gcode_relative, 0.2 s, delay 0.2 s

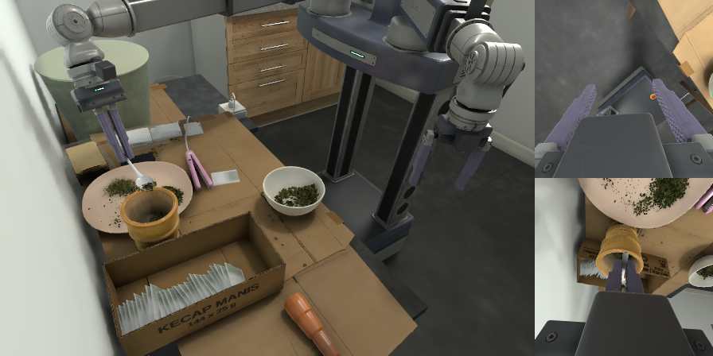R 824 153 201, -7 43 -90, -99 -16 0, 5. L 311 505 177, 0 0 -100, 79 -62 0, 80. Camera 884 750 608, -42 -63 -65, -85 53 4

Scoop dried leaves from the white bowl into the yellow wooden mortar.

T1 G91 G1 X2.1 Y7.2 Z-8.4 A-8.2 B-3.1 C2.9 S5.9
